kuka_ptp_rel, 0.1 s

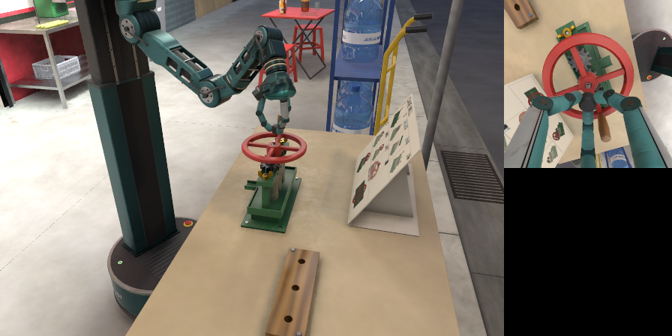R joints -12 53 87 -24 -105 -158, 623 66 253, 0 -2 -100, -91 41 0, 21, tips 0 -19 152, 16 9 152, -16 9 152. Torso joints 627. Base. Camera 1319 -732 719, -62 61 -49, 72 70 -2

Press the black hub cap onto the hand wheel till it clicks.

PTP_REL {A1 0.15, A2 -0.50, A3 0.04, A4 0.16, A5 0.47, A6 0.49}
GRIP(6.2)
